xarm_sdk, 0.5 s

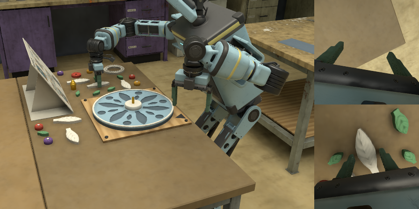R 545 -310 21, -1 0 -100, 8 100 0, 62. L 422 496 243, 0 0 -100, -69 72 0, 110. Base. Camera 1000 1500 835, -36 -81 -46, -92 40 1
right.set_servo_cartesian([545.3, -309.8, 20.9, -179.8, -0.3, 175.3])
right.set_gripper_position(478)
left.set_servo_cartesian([422.1, 496.0, 242.8, 179.8, 0.1, -136.2])
left.set_gripper_position(850)
base.move(0.0, 0.0, 0.0)

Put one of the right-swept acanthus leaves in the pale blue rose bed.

right.set_servo_cartesian([545.3, -309.8, 20.5, -179.8, -0.3, 175.3])
right.set_gripper_position(304)
left.set_servo_cartesian([421.9, 496.0, 242.9, 179.8, 0.1, -136.2])
